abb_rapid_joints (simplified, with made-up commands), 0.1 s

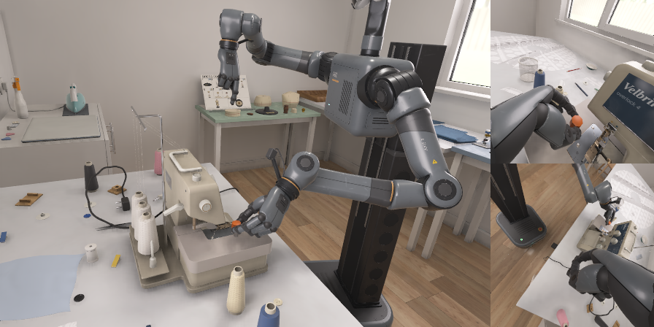R joints 83 52 -53 108 97 -101 -30, 520 -89 1123, 22 -52 -83, -16 82 -55, 0, tips 35 77 95, 30 110 121, 6 40 65, -13 38 60. L joints -19 39 -9 122 -12 -64 134, 511 402 873, 74 -20 -64, -13 -98 15, 5, tips 16 -32 123, 25 -62 125, 6 -45 64, -14 -43 56. Torso joints 644. Base. Camera 605 1051 1312, -14 -91 -38, -99 12 6
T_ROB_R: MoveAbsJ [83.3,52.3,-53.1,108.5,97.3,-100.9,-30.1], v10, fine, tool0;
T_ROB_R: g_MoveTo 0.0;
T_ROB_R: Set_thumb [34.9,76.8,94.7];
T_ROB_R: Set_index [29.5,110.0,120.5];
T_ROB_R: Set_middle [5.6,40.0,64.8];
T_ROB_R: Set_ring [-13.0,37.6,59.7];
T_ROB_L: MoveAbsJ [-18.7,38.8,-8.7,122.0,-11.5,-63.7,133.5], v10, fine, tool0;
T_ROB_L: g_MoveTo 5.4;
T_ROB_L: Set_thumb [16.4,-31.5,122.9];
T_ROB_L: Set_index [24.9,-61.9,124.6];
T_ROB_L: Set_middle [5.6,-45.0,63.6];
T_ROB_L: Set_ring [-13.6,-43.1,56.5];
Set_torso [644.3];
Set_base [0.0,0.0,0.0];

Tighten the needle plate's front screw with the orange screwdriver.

T_ROB_R: Set_thumb [34.9,76.7,94.3];
T_ROB_R: Set_index [29.4,109.6,120.6];
T_ROB_R: Set_middle [5.6,40.0,64.7];
T_ROB_R: Set_ring [-12.8,37.7,59.6];
T_ROB_L: MoveAbsJ [-15.5,34.0,-11.7,121.1,-18.8,-73.3,139.1], v200, fine, tool0;
T_ROB_L: g_MoveTo 0.0;
T_ROB_L: Set_thumb [21.5,-53.3,115.0];
T_ROB_L: Set_index [22.8,-39.9,115.6];
T_ROB_L: Set_ring [-13.5,-43.2,56.5];
